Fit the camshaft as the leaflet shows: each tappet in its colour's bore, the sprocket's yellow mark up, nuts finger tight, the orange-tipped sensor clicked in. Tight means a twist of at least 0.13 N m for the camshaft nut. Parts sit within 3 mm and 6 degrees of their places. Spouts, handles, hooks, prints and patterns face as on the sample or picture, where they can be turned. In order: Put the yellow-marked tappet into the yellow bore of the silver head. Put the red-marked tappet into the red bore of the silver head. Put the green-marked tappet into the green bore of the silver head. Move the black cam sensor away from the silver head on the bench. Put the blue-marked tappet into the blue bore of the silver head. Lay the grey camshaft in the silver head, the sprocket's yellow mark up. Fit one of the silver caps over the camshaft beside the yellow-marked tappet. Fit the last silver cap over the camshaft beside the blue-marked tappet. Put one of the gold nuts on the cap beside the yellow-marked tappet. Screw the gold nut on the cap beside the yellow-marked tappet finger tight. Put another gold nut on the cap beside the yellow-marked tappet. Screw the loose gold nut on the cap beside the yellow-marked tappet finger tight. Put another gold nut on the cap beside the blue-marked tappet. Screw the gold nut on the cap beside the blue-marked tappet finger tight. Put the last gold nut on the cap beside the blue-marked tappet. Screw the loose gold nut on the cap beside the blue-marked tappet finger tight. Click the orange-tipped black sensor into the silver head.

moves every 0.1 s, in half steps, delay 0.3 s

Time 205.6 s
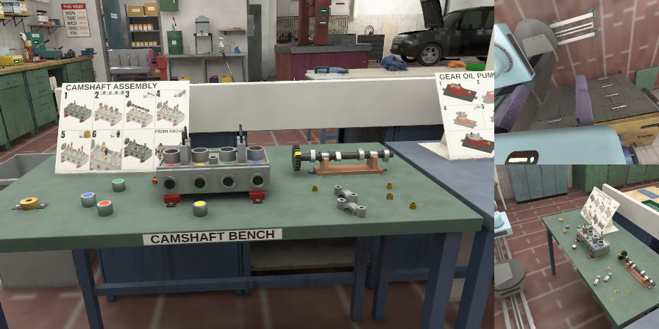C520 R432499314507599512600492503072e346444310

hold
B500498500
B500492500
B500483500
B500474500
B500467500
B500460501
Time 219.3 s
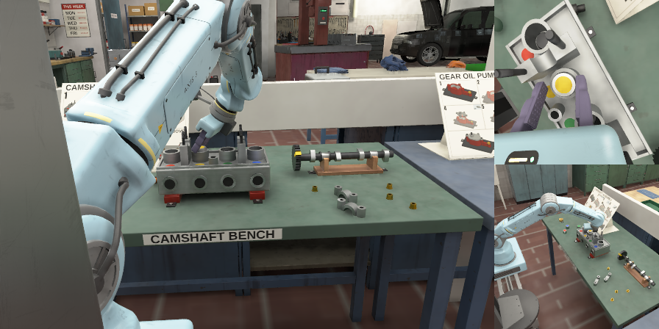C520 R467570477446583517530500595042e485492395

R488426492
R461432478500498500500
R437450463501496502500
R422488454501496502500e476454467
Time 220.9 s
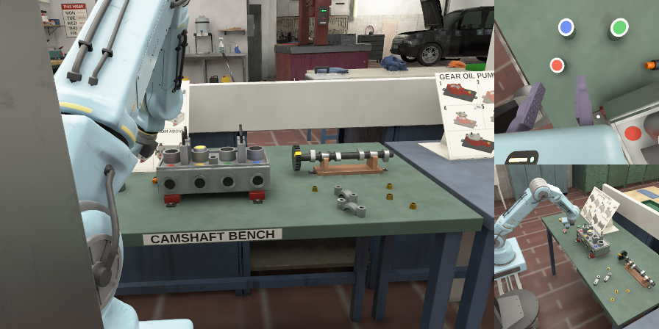C520 R421577450445582513523500597046e469476388

hold
hold
hold
R495520502
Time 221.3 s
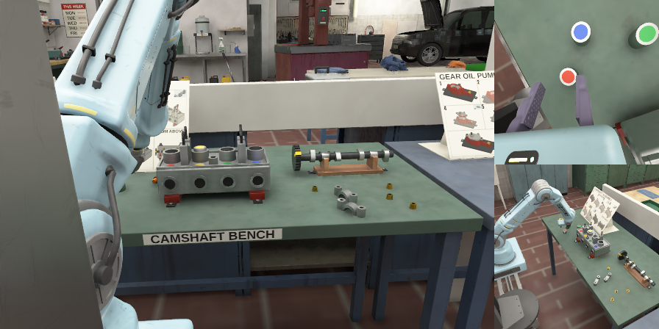C520 R414583446445582512522500598046e467479391

R489538505501500502500
R491540504
R496530500
R497526497
R499524498
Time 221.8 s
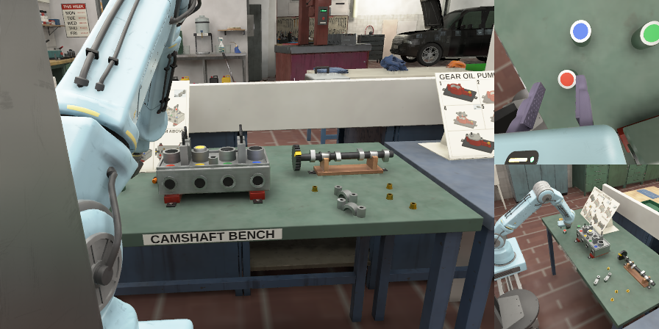C520 R413587447444582512521500598046e467483394

R502514499
hold
hold
R499500498500500500479
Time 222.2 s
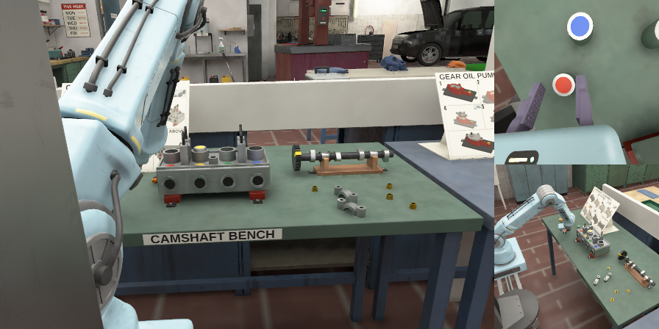C520 R412593447444582512522500598046e469487397

R498500496
R498498496
hold
hold
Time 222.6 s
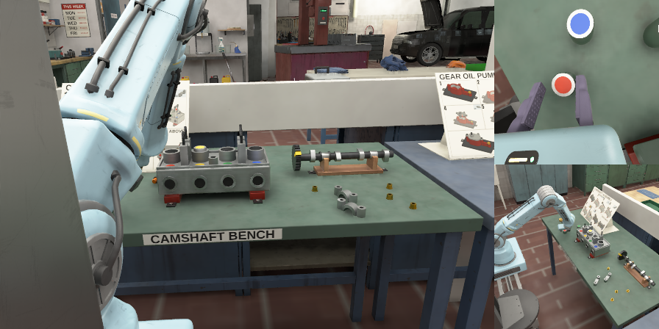C520 R412593446444582513522500598042e469488397

R500500500
hold
R500494500500500500490
R503472501501498497500e498480486
R506450504505492496500e490464474
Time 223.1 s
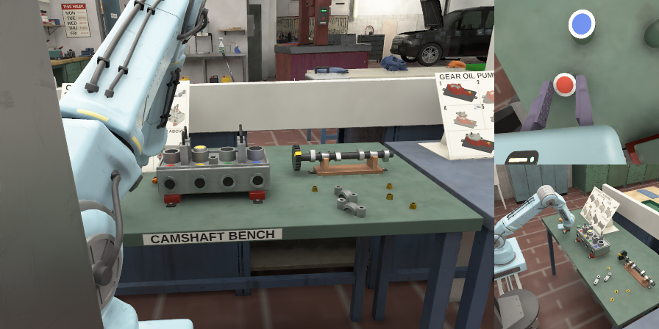C520 R412593446444582513522500598032e469487397

R512450508520472486500e480460472
R518462510535450475500e478464475
R524466513539438469500e477468478
R524468515538436467500e477472478
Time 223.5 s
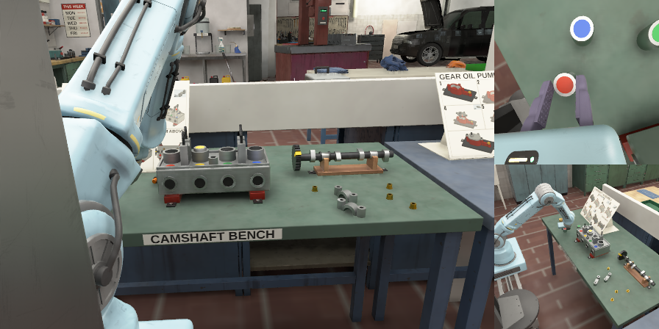C520 R413589446445582513520499598032e468483394

R524468515535436466500e477474479
R524468515533436465500
R524468515529434467500
R524468515526432466500
